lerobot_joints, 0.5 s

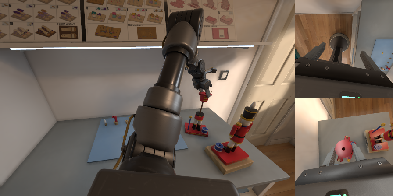R joints 17 142 -119 88 -23 26 31, -258 -779 322, -49 -19 -85, -37 93 0, 49. L joints 160 -12 -138 77 -27 79 -163, 456 -24 504, 0 0 -100, 0 -100 0, 110. Torso joints 712. Base. Head -85 28. Camera 58 -92 636, 8 -88 -47, -100 -9 0
{"right_j1.pos": 16.6, "right_j2.pos": 142.0, "right_j3.pos": -118.7, "right_j4.pos": 87.6, "right_j5.pos": -23.3, "right_j6.pos": 26.4, "right_j7.pos": 31.1, "right_grip.pos": 45, "left_j1.pos": 160.4, "left_j2.pos": -12.0, "left_j3.pos": -137.6, "left_j4.pos": 77.1, "left_j5.pos": -26.7, "left_j6.pos": 79.5, "left_j7.pos": -162.6, "left_grip.pos": 100, "t1.pos": 711.8, "forward.pos": 0.0, "left.pos": 0.0, "turn_left.pos": 0.0, "pan.pos": -85.0, "tilt.pos": 27.8}

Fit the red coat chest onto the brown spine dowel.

{"right_j1.pos": 18.9, "right_j2.pos": 139.6, "right_j3.pos": -119.4, "right_j4.pos": 88.9, "right_j5.pos": -23.5, "right_j6.pos": 22.3, "right_j7.pos": 32.5, "right_grip.pos": 36, "left_j1.pos": 160.4, "left_j2.pos": -12.1, "left_j3.pos": -137.5, "left_j4.pos": 77.0, "left_j5.pos": -26.7, "left_j6.pos": 79.5, "left_j7.pos": -162.6, "left_grip.pos": 100, "t1.pos": 711.8, "forward.pos": 0.0, "left.pos": 0.0, "turn_left.pos": 0.0, "pan.pos": -85.0, "tilt.pos": 27.8}
